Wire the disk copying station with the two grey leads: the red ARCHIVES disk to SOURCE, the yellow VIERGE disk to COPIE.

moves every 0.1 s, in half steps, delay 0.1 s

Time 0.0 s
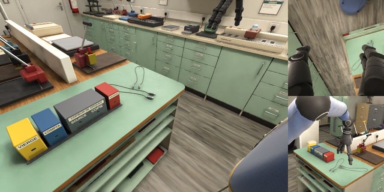C537 R601530442500600499411500455153t500408677i515590678m485590678e703426406

R499498496
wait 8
R497500496t500501500i500499500m500499500
R498520498t500509500i500491500m500491500
R500544498t500512500i500488500m500488500
R500554498t500511500i500489500m500489500
R499552496t500508499i500490499m500490499
R497530496t500507500i500489500m500489500
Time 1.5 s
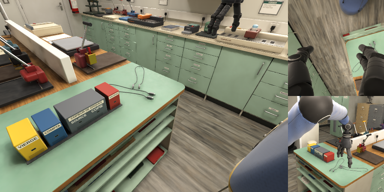C537 R601539442500600499411500455136t500420677i515578679m485578679e703429409

Rt500506500i500489500m500489500
Rt500506500i500489500m500489500
Rt500507500i500489500m500489500
Rt500507500i500489500m500489500
Rt500508500i500489500m500489500
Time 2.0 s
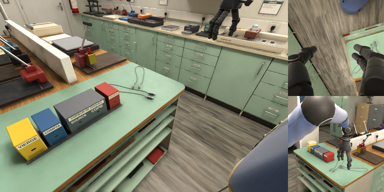C537 R601543442500600499411500455110t500430677i515562678m485562678e703431410

R499496496t500509500i500489500m500489500
R499494494t500509500i500488496m500488496
Rt500509500i500488491m500488491
Rt500509500i500488485m500488485
Rt500509500i500489486m500489486
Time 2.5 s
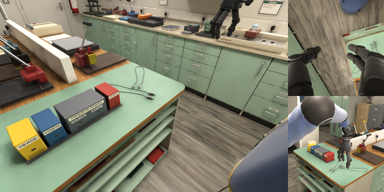C537 R601542442500600499411500455079t500443677i515544674m485544674e703431410

Rt500511493i500490490m500490490
Rt500512488i500490496m500490496
Rt500512484i500491499m500491499
Rt500512488i500495500m500495500
Rt500509493i500495500m500495500 B500500502
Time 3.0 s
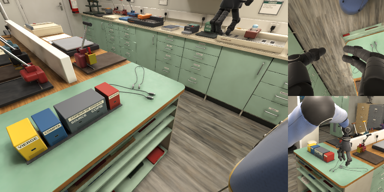C537 R601542442500600499411500455045t500461666i515527660m485527660e703431410

Rt500507497i500496500m500496500 B500500511
R497498496t500505499 B500500524
Rt500505500 B500500537
Rt500503500 B500500548
Rt500505499i500498499m500498499 B500500558
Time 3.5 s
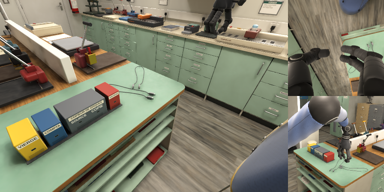C537 R589543441500600499414499449028t500472658i515522660m485522660e693431416

Rt500501500i500499500m500499500 B500500566
Rt500503499i500497499m500497499 B500500572
Rt500502500i500501500m500501500 B500500575
B500500575
Rt500501501 B500500574
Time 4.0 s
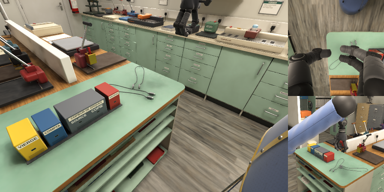C537 R547543431500600499430500429021t500476658i515520660m485520660e654430433

B500500570
B500500563
B500500553
B500500543
B500500531
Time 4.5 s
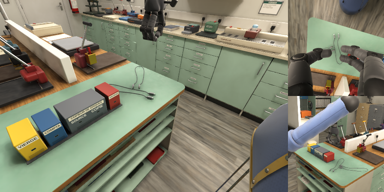C537 R509543412501600499449500414022t500477659i515522660m485522660e612430439

B500500517
hold
hold
hold
hold
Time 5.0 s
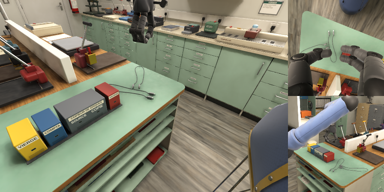C537 R501542406501600499455500411022t500477659i515522660m485522660e602431440

hold
hold
R502496498
R504496501
R506496503500498500500
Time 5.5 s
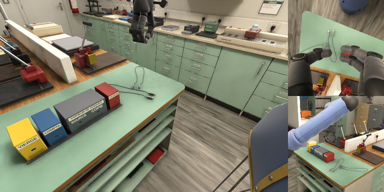C537 R501542406501600499454500411022t500477659i515522660m485522660e602431440

R507494505502496502500
R509492507502496502500
R512492511502496502500
R512492513502494502500
R512490515502494502500e522498499
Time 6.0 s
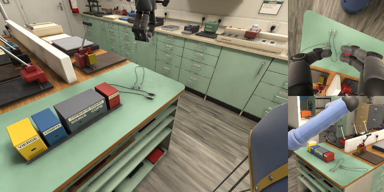C537 R503542408500600500457500410022t500477659i515522660m485522660e605431440

R515490518502494502500e524496499
R517488520502492502500e529500502
R519488522502492502500e531502504
R521488523502490502500e533502504
R524488525504490501500e537502503
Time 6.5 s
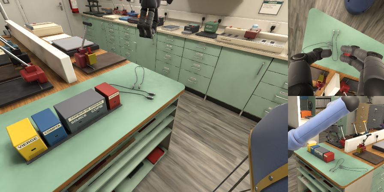C537 R506540414498600501463500407022t500477659i515522660m485522660e613430440

R526488525504490503500e539504503
R528488525504488503500e541506503
R528488527504486501500e541506503
R530490528502486502500e543508502
R530490528502486502500e547508502
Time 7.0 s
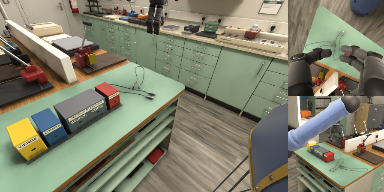C537 R513537422495600504474502403022t500477659i515522660m485522660e624430440

R534490528504486503500e547510502
R534490528504484503500e549512504
R536490527504482503500e549514502
R536494527504482501500e549516502
R538496525504482501500e551520503
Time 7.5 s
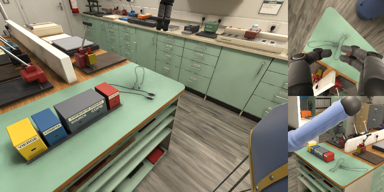C537 R522535431491599505489504401022t500477659i515522660m485522660e637432440

R538496525504482501500e551520503
R537498523504480503500e553522503
R537500523504478503500e553526503
R537502521504478503500e553530503
R537504519504478501500e551532503
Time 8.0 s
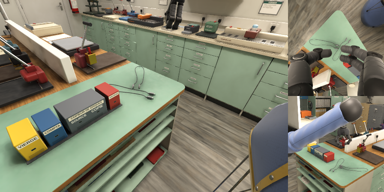C537 R532536439486599506508507401022t500477659i515522660m485522660e652438441

R535504518504476501500e549532504
R534506516504476503500e549536504
R534510514504476503500e549540506
R532512512504474503500e545542506
R529514508504474503500e543546506
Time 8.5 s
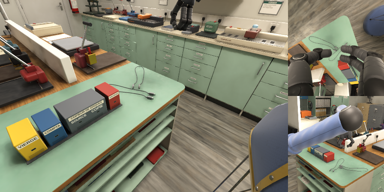C537 R541538444482598505530510405022t500477659i515522660m485522660e666446441

R527516506504472503500e541546505
R525516505504472503500e537550507
R520516501504472503500e535550507
R518520500504470503500e533550508
R516522498504470503500e531552508
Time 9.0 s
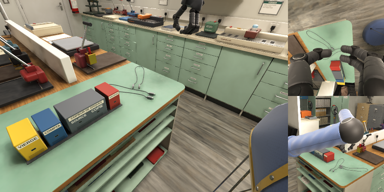C537 R548543447477597503553515417022t500477659i515522660m485522660e677458442

R514522496504470503500
R509522493504468503500
R507522491505468505500
R505522489507468505500e522560511
R502522488507468505500e516558512
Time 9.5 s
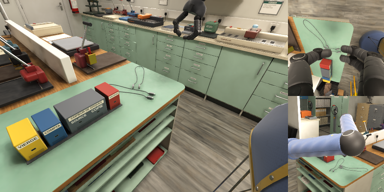C537 R551550446472596499574521437022t500477659i515522660m485522660e683471444

R498522486507468505500e512554511
R494522485507468505500e510552511
R494520483507468505500e505548509
R491518481507466505500e504550512
R487518482507466507500e503548510
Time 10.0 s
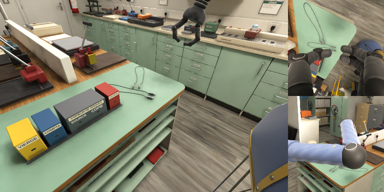C537 R550557443467594495589529464022t500477659i515522660m485522660e686485448

R485518480507468507500e499542508
R485516478509468505500e495532509
R485514478509468505500e493526507
R483514476509468507500e495526505
R483512476509470507500e495524505
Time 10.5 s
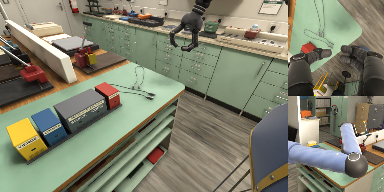C537 R546562438464593491593536495022t500477659i515522660m485522660e683498451

R483512476509470507500e493524505
R481510476509470505500e493522509
R481508476509472505500e489516508
R481508476509472505500e493514507
R481506476509472507500e493514505
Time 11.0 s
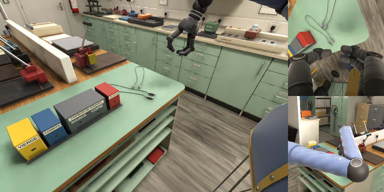C537 R541566432462592488588540524022t500477659i515522660m485522660e679507455

R483506476507474507500e493514505
R483502478507476505500
R483504478509474505500
R483506478509476505500
R483502480507478505500
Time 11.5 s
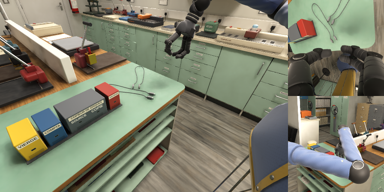C537 R536568427460590485577542548022t500477659i515522660m485522660e674512457

R485500482507480505500
R487500482507482505500
R487500482506484503500
R488500483506484503500
R490500485506486503500
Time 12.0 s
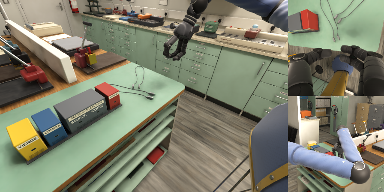C537 R532569422459590483565541564022t500477659i515522660m485522660e669516459

R492498485504488503500e504496499
R492498487504488503500e504494499
R492498489504490501500e504494501
R495498491504492501500
R495496493502494502500
